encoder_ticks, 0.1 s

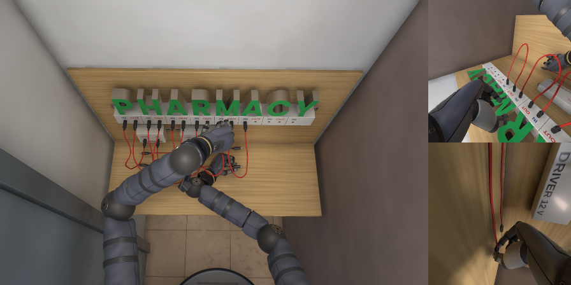R joints 51 -7 -69 58 -20 -99 32, 619 -53 16, 8 -82 -57, 100 6 6, 0, tips 14 37 124, 16 58 126, 6 43 70, -10 40 62, -20 39 56. L joints 80 15 -41 99 52 -92 -53, 606 25 399, 82 16 -55, -1 96 27, 15, tips 15 -25 124, 15 -68 125, 7 -43 74, -10 -41 66, -22 -39 59. Torso joints 701. Base. Camera 190 21 1287, 39 1 -92, 2 -100 0
2623,1965,1261,2705,1816,918,2417,0,14,37,124,16,58,126,6,43,70,-10,40,62,-20,39,56,2963,2215,1576,3171,2644,996,1442,15,15,-25,124,15,-68,125,7,-43,74,-10,-41,66,-22,-39,59,701,0,0,2048

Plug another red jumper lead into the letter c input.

2631,2067,1242,2847,1882,913,2394,0,16,47,121,18,47,122,6,43,67,-10,40,59,-20,39,54,2964,2213,1575,3171,2644,995,1443,17,15,-25,124,15,-69,125,7,-43,74,-10,-41,66,-22,-39,59,701,0,0,2048
